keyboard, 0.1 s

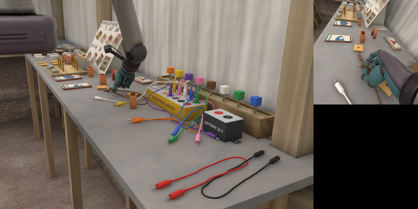R -176 339 1211, -43 90 0, -2 -1 100, 0, tips 19 38 106, 20 59 108, 6 45 62, -10 43 56, -22 42 51. Base. Camera 352, 0 31 95, 100 -1 0

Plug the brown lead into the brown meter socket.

> f2 w1 index 0 -1 0
